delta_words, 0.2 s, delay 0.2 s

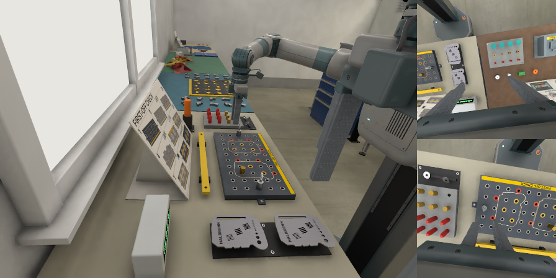R 140 394 891, 0 100 -1, 7 -1 -100, 35. L 165 172 162, 0 100 0, 7 0 -100, 128. Base. Camera 485, 3 49 87, 100 -6 0

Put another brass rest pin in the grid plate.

R left 4 down 4 away 110 tipaway 0 L tipaway 0 B500500500
